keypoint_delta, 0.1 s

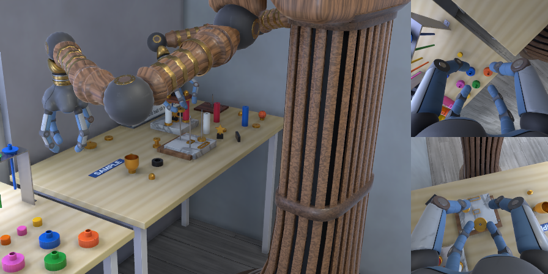R -76 685 2065, 41 79 -46, -90 42 -10, 63, tips 0 -42 179, 42 0 179, -1 41 179, -36 3 178. L -391 606 1456, 0 100 0, 63 0 77, 69, tips 0 45 179, 44 0 179, 0 -44 179, -44 0 179. Base. Camera 874, 1 37 93, 100 -2 0

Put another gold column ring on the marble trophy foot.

R500516501485506498513493501t500500500i500500500m495494498r506505498 L500500500503500504497500497t500501500i501500500m500499500r500500500 B500500500
